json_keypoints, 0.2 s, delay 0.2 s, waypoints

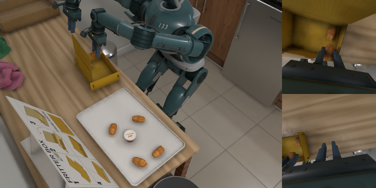R 427 -319 979, 22 -3 -98, 0 -100 3, 18. L 391 -139 922, 20 -1 -98, -9 -100 0, 27. Base. Camera 841 818 1777, -41 -52 -75, -80 60 1
{"right": {"points": [400.9, -315.8, 1096.1, 426.8, -300.2, 978.5, 426.9, -338.5, 979.6]}, "left": {"points": [367.9, -137.5, 1039.7, 389.2, -162.7, 922.0, 393.5, -115.7, 922.1]}, "base": [0.0, 0.0, 0.000]}

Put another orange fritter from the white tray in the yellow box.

{"right": {"points": [401.2, -315.3, 1096.5, 426.9, -299.4, 978.8, 427.0, -337.7, 979.9]}, "left": {"points": [368.5, -135.6, 1028.7, 390.1, -160.9, 911.2, 394.3, -115.0, 911.1]}, "base": [-0.1, -0.1, 0.000]}
